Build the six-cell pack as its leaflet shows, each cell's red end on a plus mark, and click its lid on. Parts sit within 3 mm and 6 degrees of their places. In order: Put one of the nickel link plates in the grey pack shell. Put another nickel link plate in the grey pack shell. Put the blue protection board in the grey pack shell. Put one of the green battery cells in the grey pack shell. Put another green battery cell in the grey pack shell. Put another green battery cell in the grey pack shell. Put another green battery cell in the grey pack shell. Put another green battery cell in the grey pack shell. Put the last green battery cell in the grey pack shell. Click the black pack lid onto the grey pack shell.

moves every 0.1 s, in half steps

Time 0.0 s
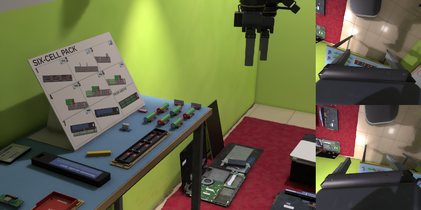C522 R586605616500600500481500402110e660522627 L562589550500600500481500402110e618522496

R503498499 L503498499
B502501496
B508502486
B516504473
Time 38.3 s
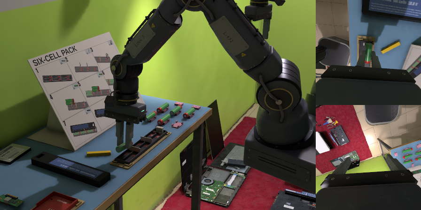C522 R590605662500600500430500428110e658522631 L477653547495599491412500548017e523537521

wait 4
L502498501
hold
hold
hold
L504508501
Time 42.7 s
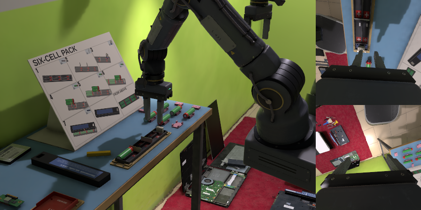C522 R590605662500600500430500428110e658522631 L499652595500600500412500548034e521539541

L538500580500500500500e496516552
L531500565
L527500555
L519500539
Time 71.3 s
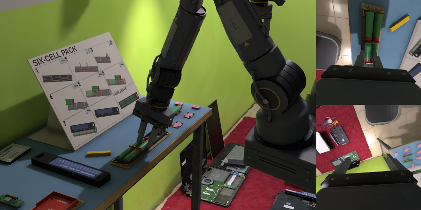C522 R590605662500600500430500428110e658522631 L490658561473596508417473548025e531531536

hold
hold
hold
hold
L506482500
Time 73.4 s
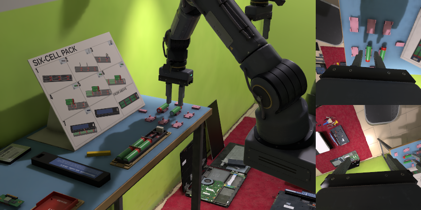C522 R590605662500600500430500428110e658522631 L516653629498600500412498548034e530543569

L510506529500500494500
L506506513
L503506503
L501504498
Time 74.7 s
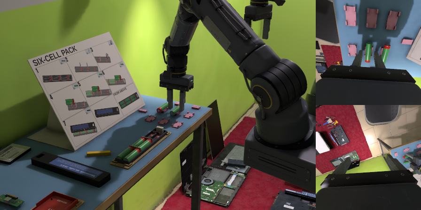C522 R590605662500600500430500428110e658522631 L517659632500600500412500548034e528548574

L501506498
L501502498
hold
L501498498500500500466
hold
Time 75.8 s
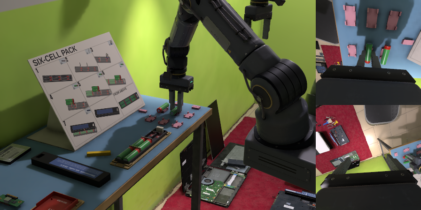C522 R590605662500600500430500428110e658522631 L517660632500600500412500548017e528549574

L501484498
L498468493
L489460472
L479460447
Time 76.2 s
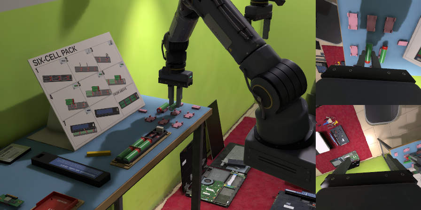C522 R590605662500600500430500428110e658522631 L515654628500600500412500548017e529545571

L470474427501500498500
L465488412503500499500
L462498407505500498500
L460498406505500498500
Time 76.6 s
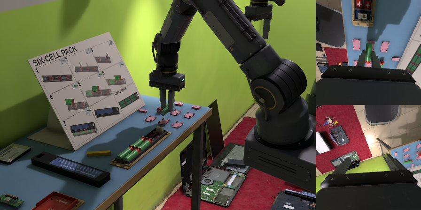C522 R590605662500600500430500428110e658522631 L507652610501600503412500548017e526540556

L460498406503500497500
L464498408503500497500
L466498415505500498500
L467498422505500498500
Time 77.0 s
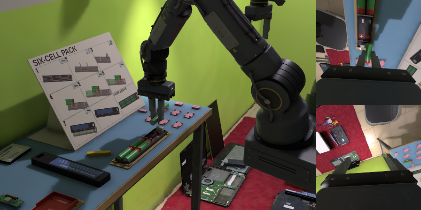C522 R590605662500600500430500428110e658522631 L499652591503600507412500548017e524537541

L472498432
L478498445503500499500
L484500458503500499500
L490500469503500499500
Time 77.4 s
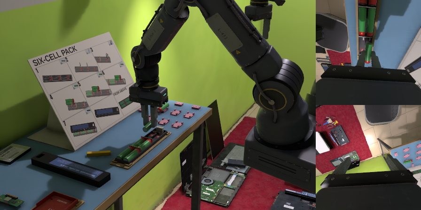C522 R590605662500600500430500428110e658522631 L494652580504600509412500548017e524536532

L497504486
L500506496
L500504500
L503502499
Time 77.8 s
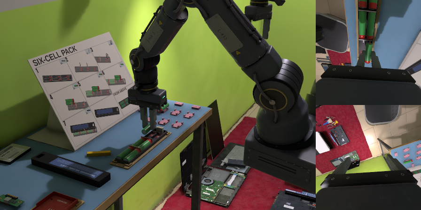C522 R590605662500600500430500428110e658522631 L494653579505599509412500548017e523537531

L503500499
hold
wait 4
L500508500503500499500
L502516501
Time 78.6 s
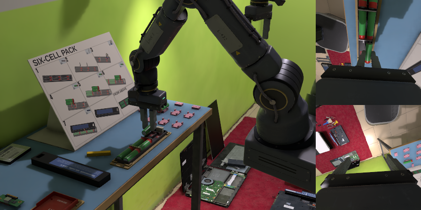C522 R590605662500600500430500428110e658522631 L494654579505599510412500548017e522537531

L503518499
L501516498
L501512498
L501508498
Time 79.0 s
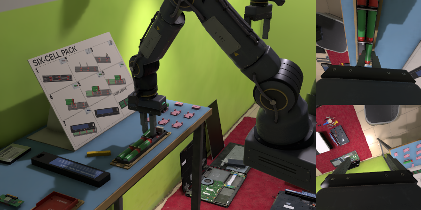C522 R590605662500600500430500428110e658522631 L494658579505599510412500548017e520539532

L501502496
L500500496
L500500496495500502500
L501502498490500505500
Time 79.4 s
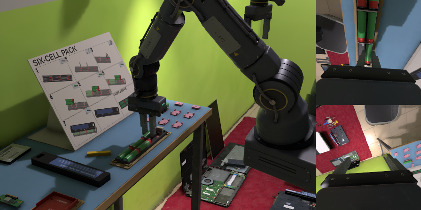C522 R590605662500600500430500428110e658522631 L494658578504600508412500548017e520539533

L502504501486500508500
L504504501489500507500
L504502501492500504500
hold
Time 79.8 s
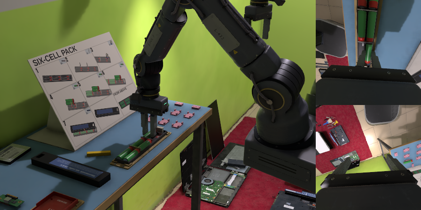C522 R590605662500600500430500428110e658522631 L494659579501600501412500548017e521539538

hold
hold
hold
L501498498502500501510
L501498498502500501508
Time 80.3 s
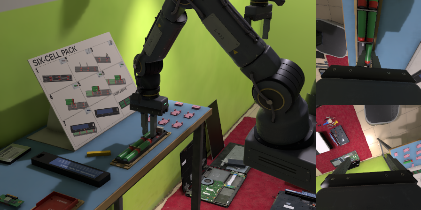C522 R590605662500600500430500428110e658522631 L494659579500600501412500548017e521539538

hold
hold
hold
hold
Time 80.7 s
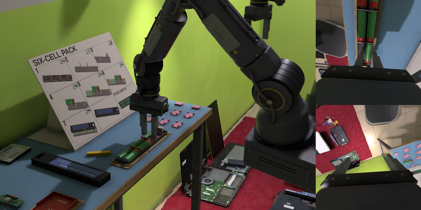C522 R590605662500600500430500428110e658522631 L494659579500600501412500548025e521539538

hold
hold
L502484501
L502468505
L508464531
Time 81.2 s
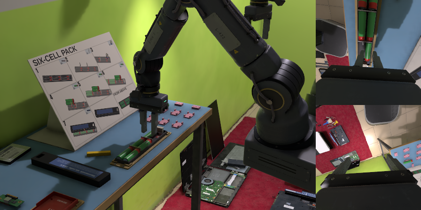C522 R590605662500600500430500428110e658522631 L494657579500600501412500548025e523537537

L514472561500500500509
L518486584
L518494594
L519498599
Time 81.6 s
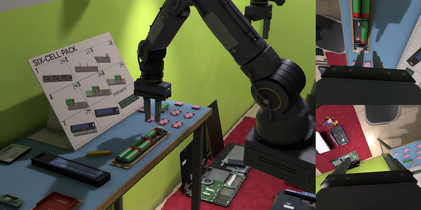C522 R590605662500600500430500428110e658522631 L497652595500600501412500548029e523538546

L522500602499500502500
L521500599
L520498601500500500500
L518498594
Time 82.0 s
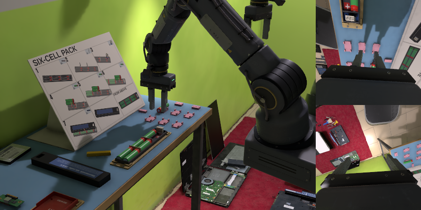C522 R590605662500600500430500428110e658522631 L501652617500600500412500548034e523544561

L517498585
L515498574
L514500561
L509502544
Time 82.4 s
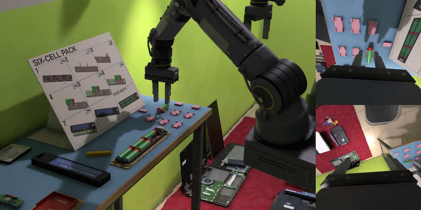C522 R590605662500600500430500428110e658522631 L504652632500600500412500548034e525550572

L507504528
L503508514
L501508503
L501504498
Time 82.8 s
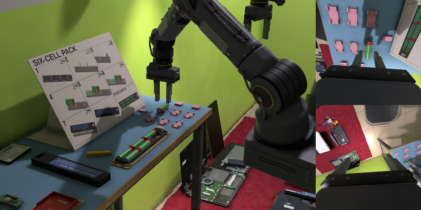C522 R590605662500600500430500428110e658522631 L505654638500600500412500548034e525553575

L501502498
hold
hold
L501500498
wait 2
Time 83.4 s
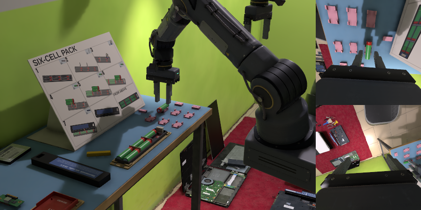C522 R590605662500600500430500428110e658522631 L505655638500600500412500548034e525553575

hold
L501508498
L501518498
L501522498
L501520498
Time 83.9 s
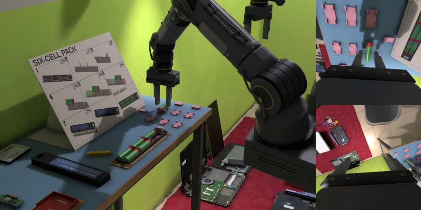C522 R590605662500600500430500428110e658522631 L505658638500600500412500548034e525554576

L501512498
L501506498
L501502498
hold
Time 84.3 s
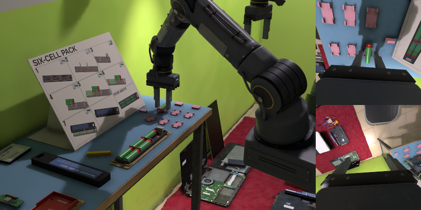C522 R590605662500600500430500428110e658522631 L505660638500600500412500548034e524555577

L501498498499500502466
hold
hold
hold
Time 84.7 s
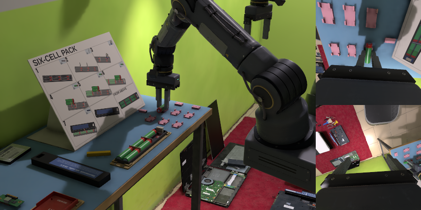C522 R590605662500600500430500428110e658522631 L505660638499600500412499548019e525555577

hold
hold
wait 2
L500482496
L499466491
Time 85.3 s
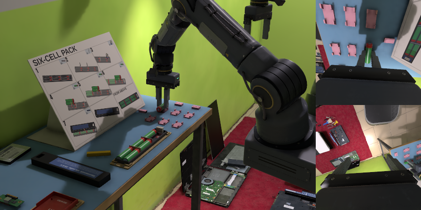C522 R590605662500600500430500428110e658522631 L505658638499600500412499548017e525555577

L501460475501498498500
L499464457499490497500
L498476448497468497500
L499488446497446497500
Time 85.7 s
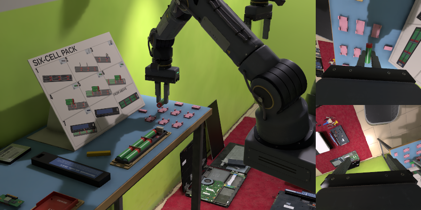C522 R590605662500600500430500428110e658522631 L505652629501600499405501533017e525548570

L498496448496430494500
L498496448496422492500
L499498446496418492500
L500498449498418493500
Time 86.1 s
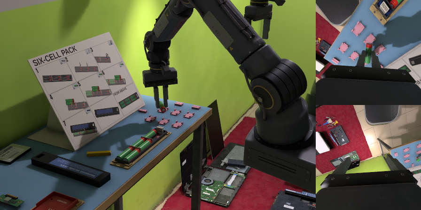C522 R590605662500600500430500428110e658522631 L504652619506600499402506483017e527543565

L499498451501418492500
L499498451501418492500
L497498452503420493500
L497498452503418493500
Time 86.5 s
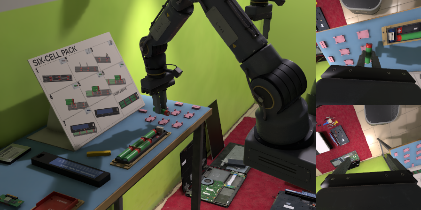C522 R590605662500600500430500428110e658522631 L503652608511599507436512424017e528539559

L497498452505418493500
L497498452504420495500
L497498452506418496500
L497498452508416496500
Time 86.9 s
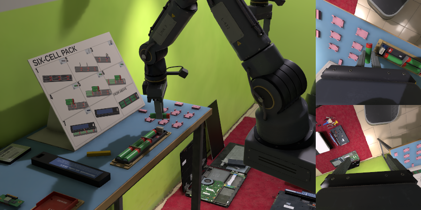C522 R590605662500600500430500428110e658522631 L502652598508598517491517402017e531534552

L495498451508418496500
L493498450507418498500
L493498450506418500500
L493498450507418503500
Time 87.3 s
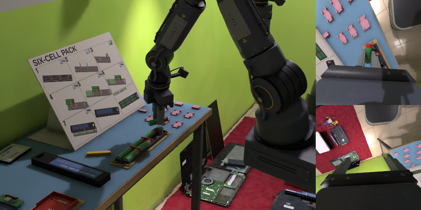C522 R590605662500600500430500428110e658522631 L501651587496597524550523416017e536530546

L491498450507420503500
L491498450507424503500
L495500457506440502500
L496502466503460503500
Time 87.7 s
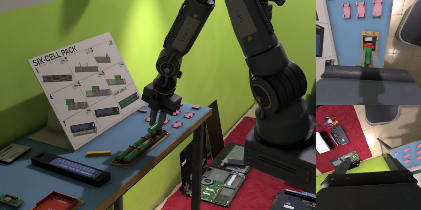C522 R590605662500600500430500428110e658522631 L499652578482596523583527452017e540527544

L499506480499480502500
L501506492
L503506499500500500500
hold
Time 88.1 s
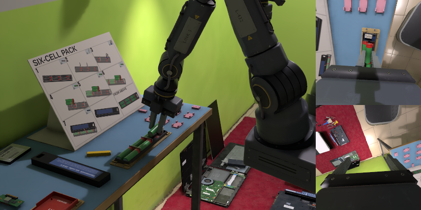C522 R590605662500600500430500428110e658522631 L499653576480596522586527456017e540527545

hold
L501500498
hold
hold
L502498501
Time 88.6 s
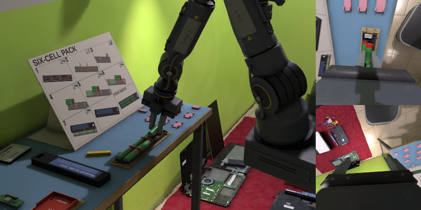C522 R590605662500600500430500428110e658522631 L498653576480596522586528456017e540527545

hold
hold
L501506498500498500500
L503516499
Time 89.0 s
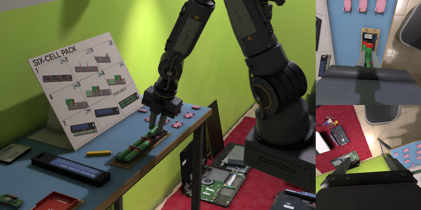C522 R590605662500600500430500428110e658522631 L499654576480596522586527457017e539527545

L503518499
L501514498
L501510498
L501508498
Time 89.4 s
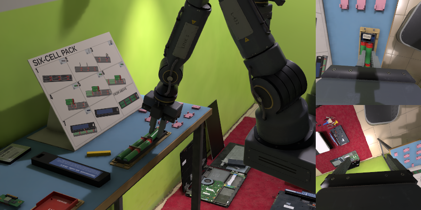C522 R590605662500600500430500428110e658522631 L499657576480596522586527457017e536529546

L501504498
L500502496
hold
hold
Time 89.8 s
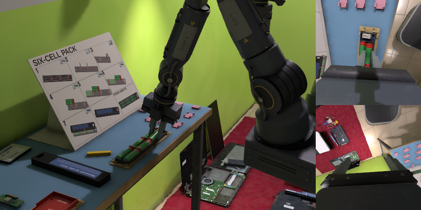C522 R590605662500600500430500428110e658522631 L498658576480596522586527457017e535530545

L501498498
hold
L501498498500500500510
L501498498500500500508
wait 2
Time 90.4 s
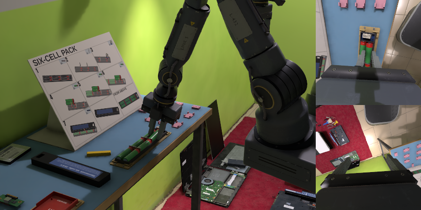C522 R590605662500600500430500428110e658522631 L498658576481596522586527457019e535530545

hold
hold
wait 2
L504484495
L500470489
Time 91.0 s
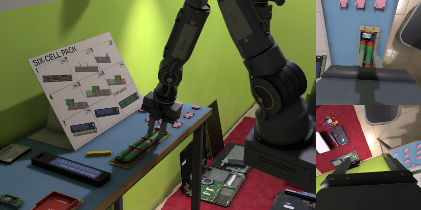C522 R590605662500600500430500428110e658522631 L498657575481596522586527457025e536529545

L474468473500494500500
L446478456498486499540
L426490440495468496540
L420498434495452492540
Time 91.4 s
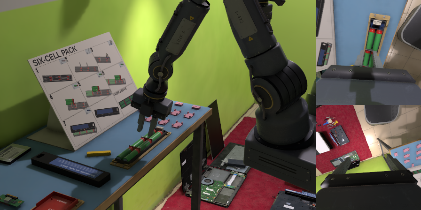C522 R590605662500600500430500428110e658522631 L489652567479596518591526467025e538528544

L414500432493442489540
L416500432493440489538
L419498431495438490500
L418498429497436490500
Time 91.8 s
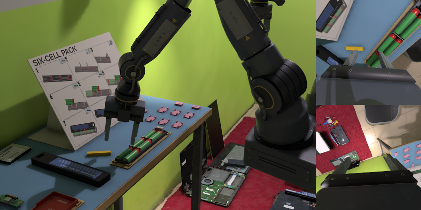C522 R590605662500600500430500428110e658522631 L473652555482598507598518503065e531535553

L418500433497438490500
L419500436500440489500
L423500437502438488500
L430498442502438488500
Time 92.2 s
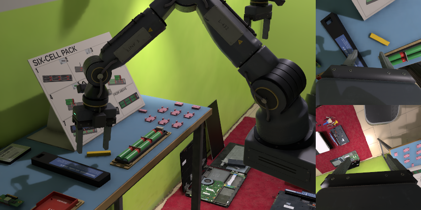C522 R590605662500600500430500428110e658522631 L453653539491600499585508552067e519547557

L440500450502438490500
L451500460503442491500
L464504470505454493500
L479510482503470497500
